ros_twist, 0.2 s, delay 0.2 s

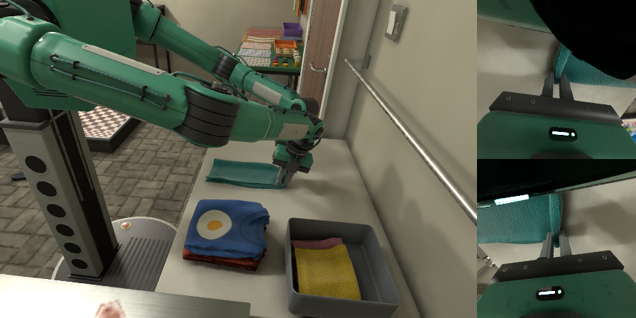R 634 -10 16, -22 0 -97, 97 0 -22, 12. L 645 84 18, -17 -10 -98, -98 1 17, 12. Base. Camera 561 -734 571, -8 83 -55, 99 11 3

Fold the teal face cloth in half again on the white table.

right_twist: {linear: {x: -0.004, y: 0.002, z: 0.001}, angular: {x: 0.00, y: 0.01, z: 0.00}}
right_gripper: {position: 0.006}
left_twist: {linear: {x: -0.005, y: 0.002, z: 0.001}, angular: {x: -0.01, y: 0.01, z: 0.00}}
left_gripper: {position: 0.006}
cmd_vel: {linear: {x: 0.000, y: 0.000}, angular: {z: 0.00}}
